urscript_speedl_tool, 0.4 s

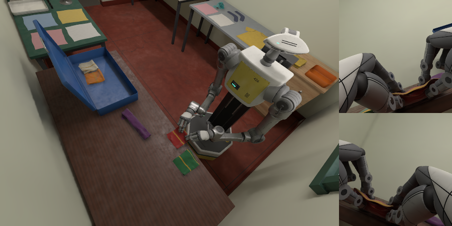R 219 966 471, -34 53 -78, -46 -81 -36, 0, tips 16 38 136, 26 53 135, 8 55 137, -11 47 60. L 259 965 418, -84 53 -13, 46 81 35, 0, tips 17 -40 135, 26 -55 136, 7 -55 136, -11 -47 60. Base. Camera 1776, 12 84 53, 99 -14 0

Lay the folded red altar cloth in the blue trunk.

speedl(in_tool([0.006, 0.052, -0.009, 0.09, 0.00, 0.03]), a=5) # right
rq_move(255) # right
set_thumb([0.000, 0.000, 0.000]) # right
set_index([0.000, 0.000, 0.000]) # right
set_middle([0.000, 0.000, 0.000]) # right
set_ring([0.000, 0.000, 0.000]) # right
speedl(in_tool([0.003, -0.054, -0.010, -0.08, -0.02, -0.06]), a=5) # left
rq_move(255) # left
set_thumb([0.000, 0.000, 0.000]) # left
set_index([0.000, 0.000, 0.000]) # left
set_middle([0.000, 0.000, 0.000]) # left
set_ring([0.000, 0.000, 0.000]) # left
set_base([0.000, 0.000, 0.000])
